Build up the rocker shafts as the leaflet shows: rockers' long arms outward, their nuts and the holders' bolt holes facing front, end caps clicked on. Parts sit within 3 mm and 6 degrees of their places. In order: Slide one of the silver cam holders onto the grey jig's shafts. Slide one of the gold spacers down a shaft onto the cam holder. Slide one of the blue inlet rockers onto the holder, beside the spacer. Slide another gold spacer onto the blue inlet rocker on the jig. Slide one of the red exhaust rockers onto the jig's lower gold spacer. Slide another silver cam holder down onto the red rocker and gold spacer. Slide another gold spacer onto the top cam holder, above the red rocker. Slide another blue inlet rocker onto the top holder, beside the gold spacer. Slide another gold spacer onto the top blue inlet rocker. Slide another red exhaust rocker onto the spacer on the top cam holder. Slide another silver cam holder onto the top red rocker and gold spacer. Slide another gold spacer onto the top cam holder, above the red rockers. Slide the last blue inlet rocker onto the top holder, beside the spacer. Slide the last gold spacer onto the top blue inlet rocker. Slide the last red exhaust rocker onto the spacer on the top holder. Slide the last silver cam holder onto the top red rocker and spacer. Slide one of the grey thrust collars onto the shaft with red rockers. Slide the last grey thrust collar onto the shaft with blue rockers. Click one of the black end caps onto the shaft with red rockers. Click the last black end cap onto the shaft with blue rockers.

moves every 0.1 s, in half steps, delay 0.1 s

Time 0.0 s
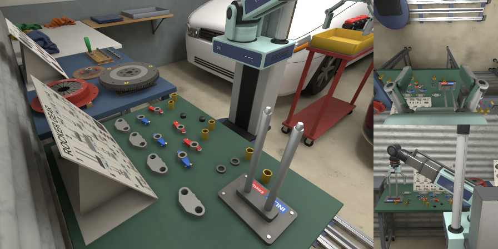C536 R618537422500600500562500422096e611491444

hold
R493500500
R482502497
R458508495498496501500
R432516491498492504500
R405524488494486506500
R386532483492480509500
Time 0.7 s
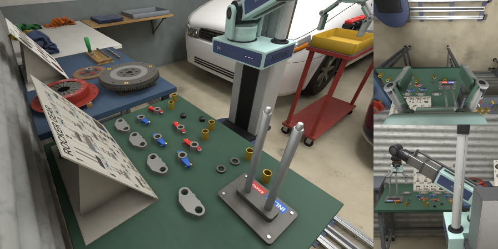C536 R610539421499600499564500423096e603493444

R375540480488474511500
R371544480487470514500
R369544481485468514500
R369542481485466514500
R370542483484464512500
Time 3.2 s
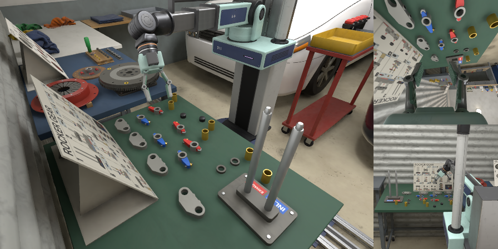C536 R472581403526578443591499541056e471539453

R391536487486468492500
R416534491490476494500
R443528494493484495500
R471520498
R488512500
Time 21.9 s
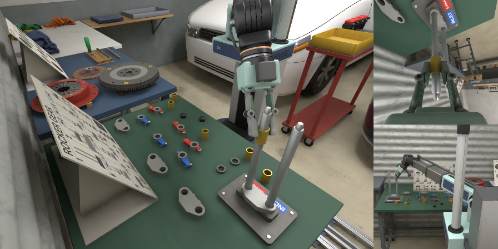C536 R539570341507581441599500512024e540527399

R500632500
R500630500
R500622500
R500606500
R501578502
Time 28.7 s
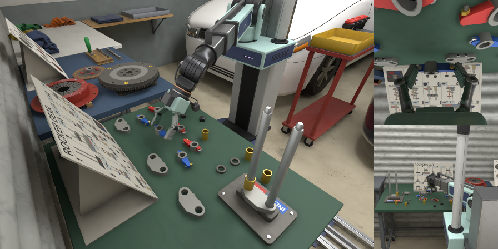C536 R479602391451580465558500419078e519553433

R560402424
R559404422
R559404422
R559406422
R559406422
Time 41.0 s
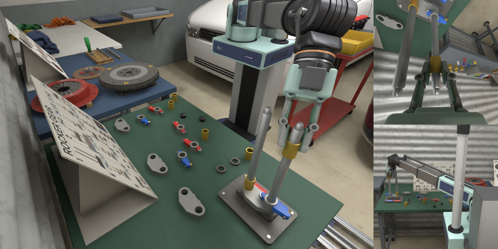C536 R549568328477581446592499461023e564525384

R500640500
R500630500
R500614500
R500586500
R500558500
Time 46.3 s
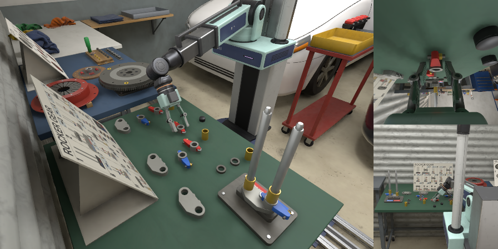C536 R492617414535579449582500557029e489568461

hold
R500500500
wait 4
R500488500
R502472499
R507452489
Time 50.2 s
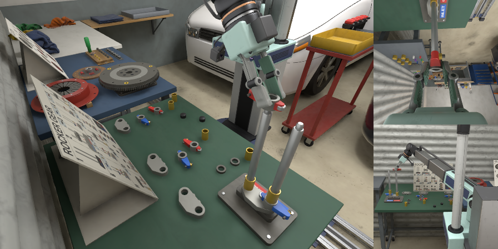C536 R538547341538579452579500561028e524507392

R500548500
R500564500
R500586500
R500610500
R500626500
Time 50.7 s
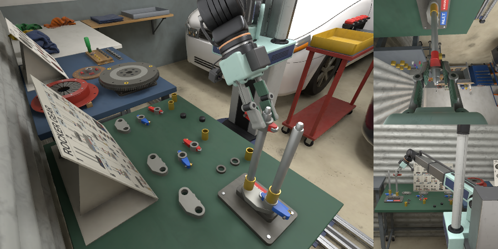C536 R538562341538579452579499561028e524520392

R500634500
R501634502
R501624502
R500610500
R498582501
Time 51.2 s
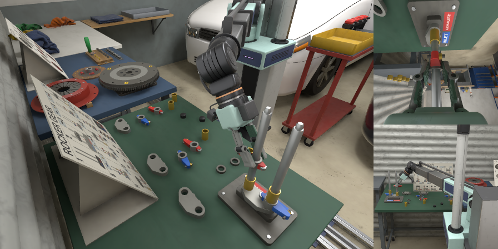C536 R538590341538579452579500561028e524544392

R498554501
R498528501
R500514500500500500512
hold
hold
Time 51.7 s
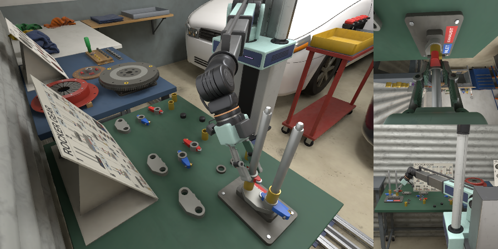C536 R538597341538579452579500561032e524551392

hold
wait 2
R495494507
R488488516
R477476532
R469466541
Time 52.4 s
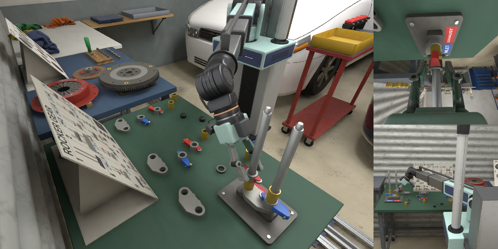C536 R537596343538579452579500561040e523549395

R460464542
R451468531499502498515
R437480511496502498500
R424496493495502496500
R410520476493504495500
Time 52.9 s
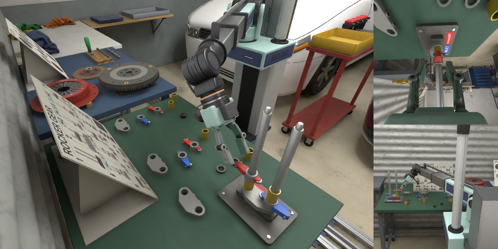C536 R525589349538578450580500560055e513545400

R401542465492504493500
R399558461489504493500
R401566460490504494500
R415570466493504495500
R431566473494504497500
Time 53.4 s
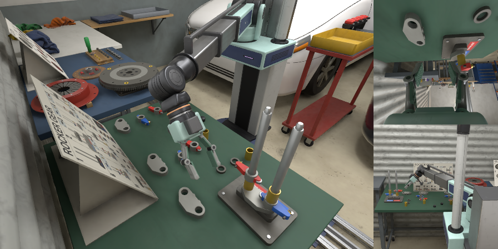C536 R504601341540572444581500558055e493558395

R455554482
R474538492497502499500
R489522497
hold
hold
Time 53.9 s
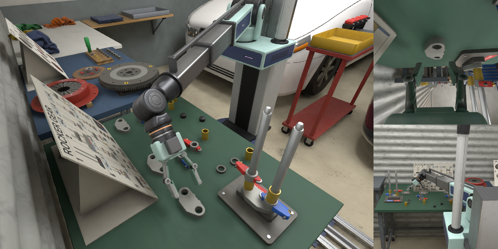C536 R498609339540571442582500557055e487566394

hold
R502508499
R502516499
R502532499
R502542499
R502544499
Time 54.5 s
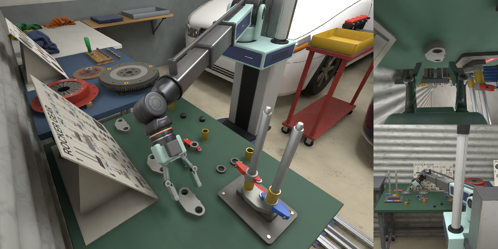C536 R498613339540571442582500557055e487570393

R500534500
R500518500
R498510501500500500460
R500504500500500500460
R500500500500500500460
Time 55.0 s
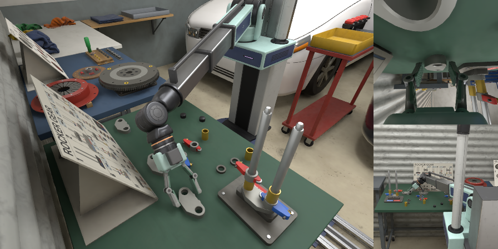C536 R498618338540571442582500557049e487574393

R500498500500500500490
R500498500500500500490
R500498500500500500490
hold
hold
R500500500
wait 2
R500488500
R500474500
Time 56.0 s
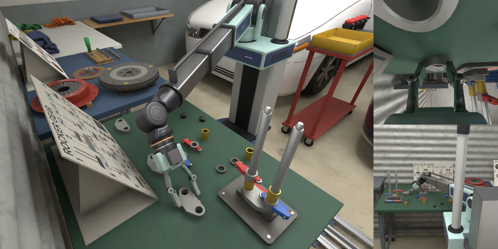C536 R498618338540571442582500557046e487573393

R504448500
R509424499
R521398500
R531384498
R540376497499498498500
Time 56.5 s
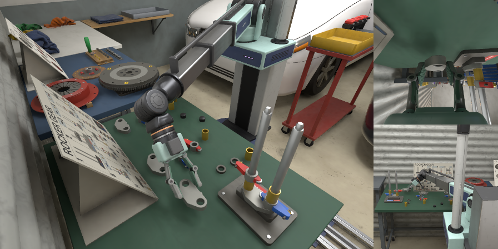C536 R500604338540571442582500557046e490559393

R544376495
R545376497
R546376496500498500500
R546374496
R546376496500496500500
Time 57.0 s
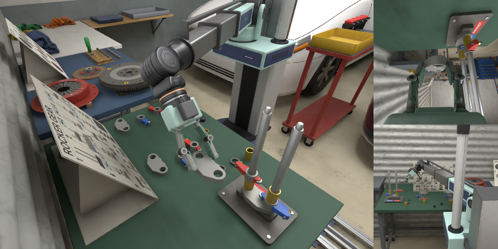C536 R510577338541571442582500558046e498535393

R549376497
R554378497
R559382498499498498500
R566390499
R573406499
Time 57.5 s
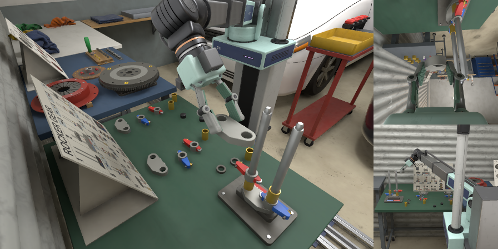C536 R521551337542571443581500559046e508513392

R578428499500498500500
R575462498
R568492498
R552512498
R537520500
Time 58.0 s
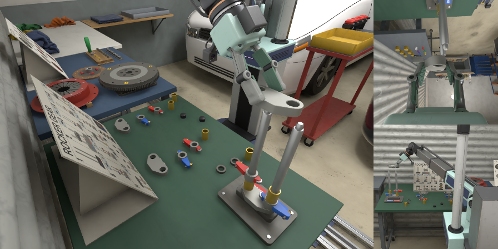C536 R537540336542571444580500560046e521506392

R519514501
hold
hold
hold
R500510500
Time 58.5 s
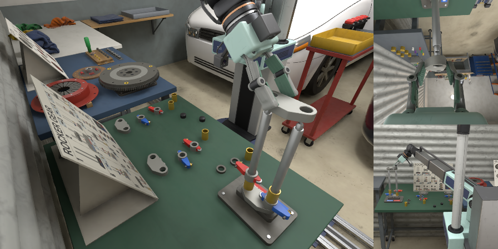C536 R540543337543571444580500560046e523507392

R500520500
R500532500
R500536500
R500538500
R500540500
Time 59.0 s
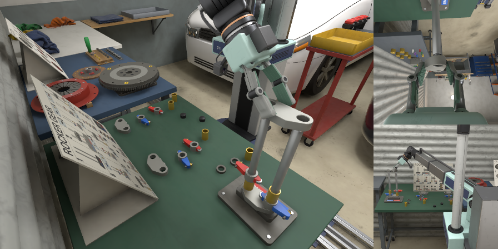C536 R540549336543571444580500560046e523513392

R500554500
R500570500
R500596500
R500612500
R500624500
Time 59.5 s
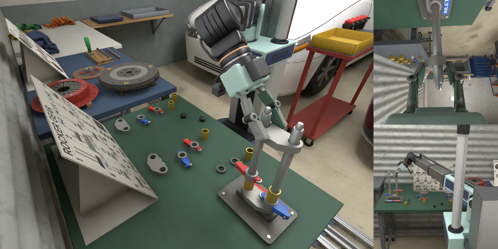C536 R540565336543571444580500560046e523527392

R500624500
R500614500
R500598500
R500574500
R500550500
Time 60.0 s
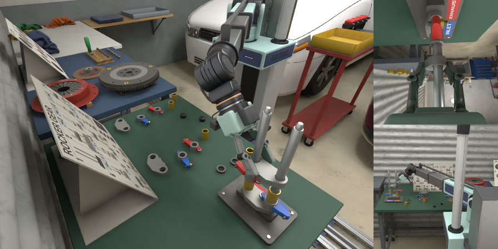C536 R540590336543571444580500560046e523548392

R500526500
R500512500500498500510
hold
hold
hold
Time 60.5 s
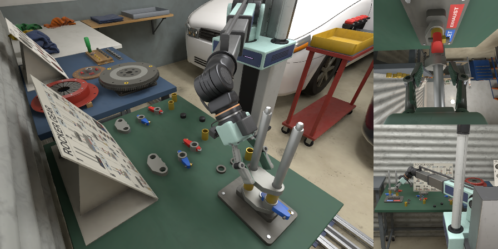C536 R540592336543571444579500561056e523551392

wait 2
R493496508
R487490517
R473480537
R462474550500502500500
R456470563
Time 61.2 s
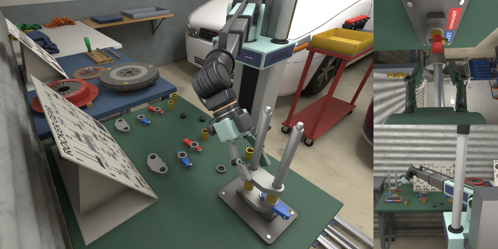C536 R537590340543571444579500561056e520548397

R456474567501506502500
R462484578504516502500
R465500587505528504484
R469514599506538503500
R470524603506542503500
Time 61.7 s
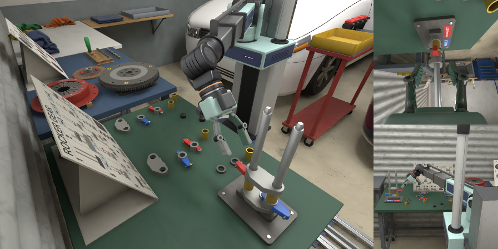C536 R528587358534573440587500549056e518545416

R470532608506544503500
R470534608509546504500
R469538610509546504500
R469540610511546503500
R469544610508544502500
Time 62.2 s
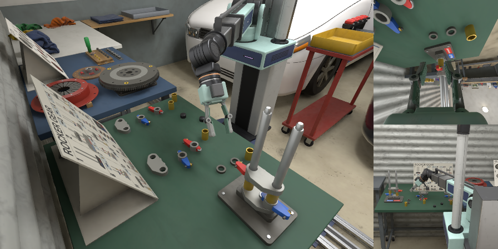C536 R522593379514576437598500521040e525549441

R470546608510544501500
R473546597507540500500
R477548583507536500500
R484542556505526501500
R491534533504516500500
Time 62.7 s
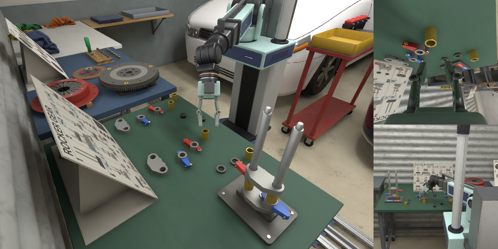C536 R516603400495580440600499491040e530556458

R496520514
hold
hold
hold
R500508500501500502500
R500518500
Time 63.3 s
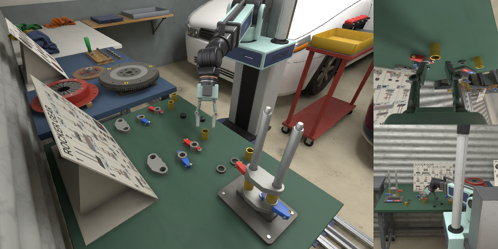C536 R516607403492581441599499486040e530558459

R500534500
R500544500
R500542500
R500534500
R500520500
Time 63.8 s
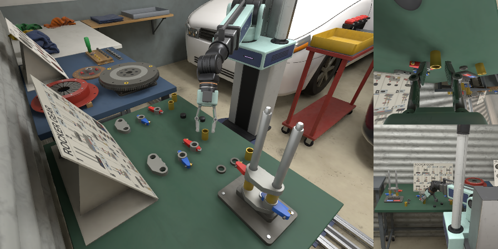C536 R516615403492581442599500486040e530564459

R500510500500500500460
R500502500
hold
hold
hold
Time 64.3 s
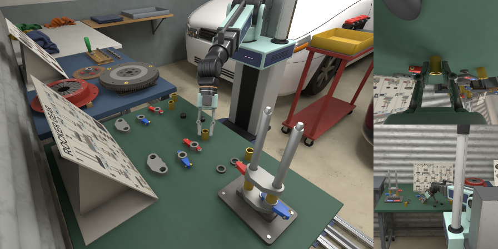C536 R516616403492581442599500486024e530565459

hold
hold
R500488500
R502472499
R504446491
R508426477
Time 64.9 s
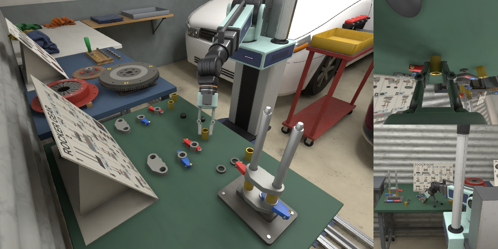C536 R516613403492581442599500486024e531562459

R516406456
R522396439
R529390426
R530390420500500500500
R530390420
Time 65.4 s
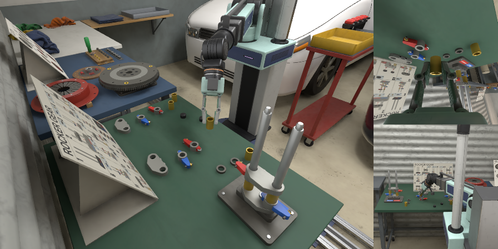C536 R520590390492581442599500486024e534544447

R530390420
R530390420
R530390420
R530390420
R531390422
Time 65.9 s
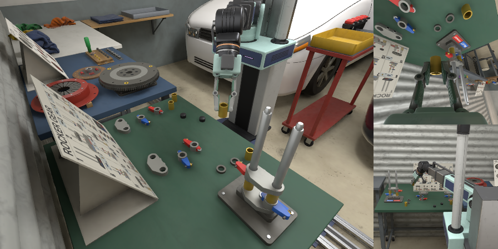C536 R526569375492581442599500486024e538524430

R532392419
R532394416
R533402409
R535412405
R535434405
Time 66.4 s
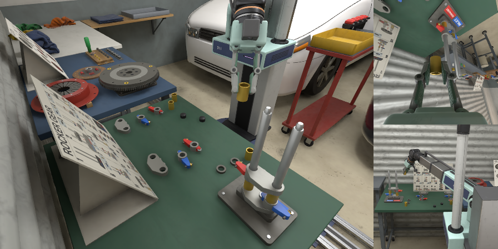C536 R533546357492581442599500486024e544505411

R533458414
R526484434
R516502456
R509510479
hold
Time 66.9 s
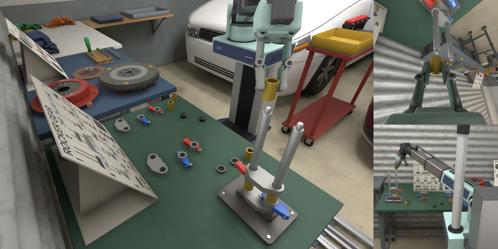C536 R539540342492581442599500486024e548501398

hold
R500500500
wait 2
R500510500
R500522500
R500534500
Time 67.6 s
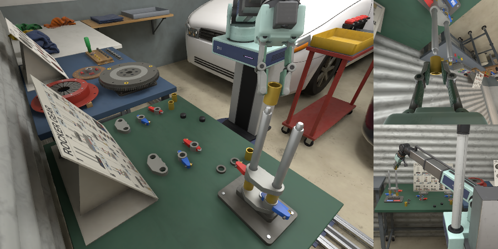C536 R539541341492581442599500486024e548502398

R499540498
R500544500
R500550500
R500570500
R500594500
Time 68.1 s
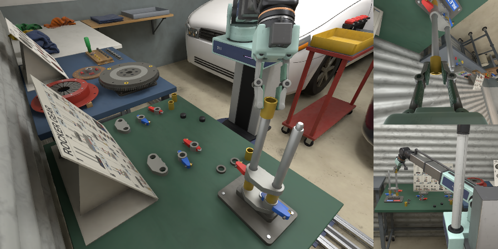C536 R539551341492581442599500486024e548511398

R500618500
R500630500
R500626500
R500612500
R500584500
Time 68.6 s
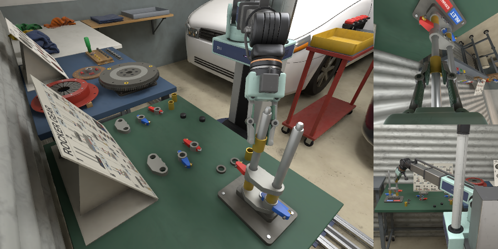C536 R539576341492581442599500486024e548534399

R500558500
R500532500
R500514500500500500510
hold
hold
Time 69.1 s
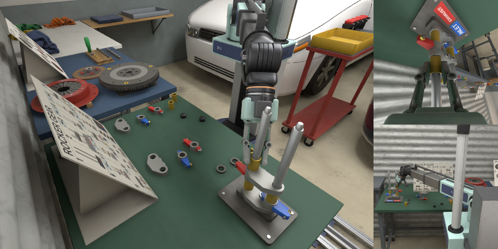C536 R539586341492581442599500486024e548540399

hold
hold
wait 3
R501494509
R503488521
R506476538
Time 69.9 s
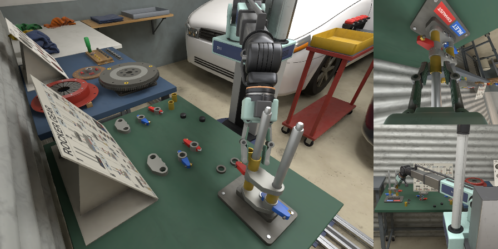C536 R539584343492581442599500486034e548540400

R507468552
R501470553500504500500
R490478547500510500500
R471496538500520500500
R455510533500528500500
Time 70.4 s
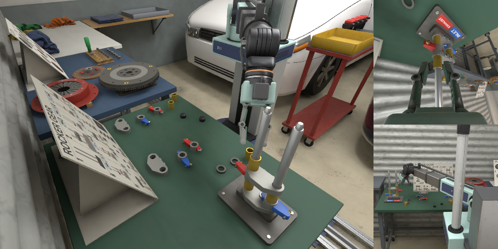C536 R538580352489581442598500481034e549535410

R440522532500538500500
R431530533500542500540
R427538533498546501540
R423542535498546501540
R424546537498548501540
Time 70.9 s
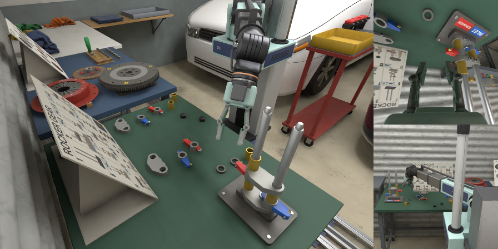C536 R524586360472580448588500453064e545541414

R424546537500548500528
R426550536501548502500
R425552539501546502500
R425556539501546502500
R428558539498546501500
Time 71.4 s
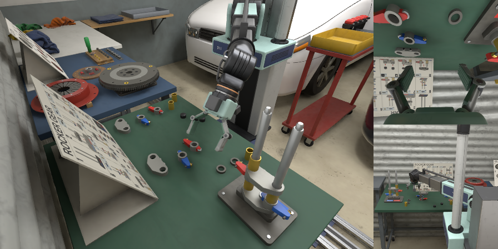C536 R508597368456580460567500425091e539550415

R435562535498544501500
R444562530501538502500
R460552523501526502500
R478540513501516502500
R491524505
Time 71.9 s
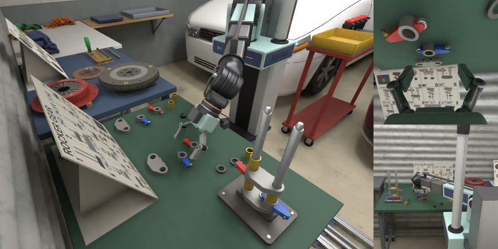C536 R496610374446580473545500411092e534561414

R498510501500502500500
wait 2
R500500500
R500502500
R500508500
R500518500
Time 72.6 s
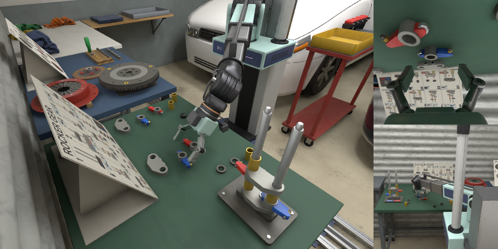C536 R496611374446580473545500411091e534563413

R500532500
R500544500
R500542500
R500532500
R500520500
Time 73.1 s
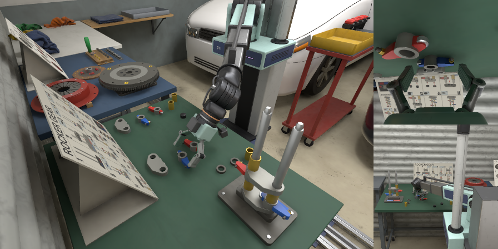C536 R496618374446580473545500411092e534569413

R500510500500500500460
R500502500502500499460
R500498500502500499460
hold
R500498500500500500460
